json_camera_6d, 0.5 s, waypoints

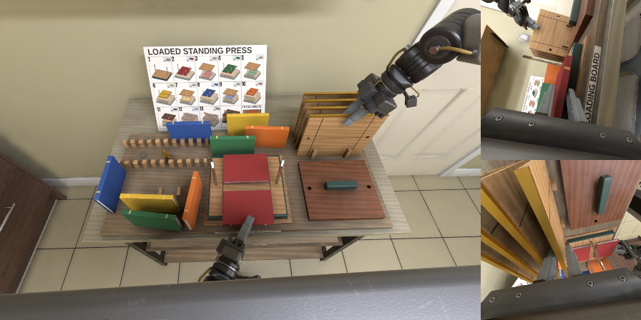R 313 -123 691, -47 49 73, 3 84 -54, 19. L 26 180 678, 45 -74 50, 0 55 83, 24. Base. Camera 722, 0 -55 -84
{"right": {"position": [0.313, -0.123, 0.691], "rotation": [0.883, 0.231, 0.409, 0.032, 0.839, -0.543], "gripper": 0.019}, "left": {"position": [0.026, 0.180, 0.678], "rotation": [0.892, 0.376, -0.251, 0.000, 0.555, 0.832], "gripper": 0.024}, "base": [0.000, 0.000, 0.000]}

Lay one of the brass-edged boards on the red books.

{"right": {"position": [0.313, -0.121, 0.694], "rotation": [0.883, 0.230, 0.409, 0.031, 0.841, -0.541], "gripper": 0.000}, "left": {"position": [0.026, 0.183, 0.677], "rotation": [0.894, 0.374, -0.246, -0.001, 0.552, 0.834], "gripper": 0.024}, "base": [0.000, 0.000, 0.000]}
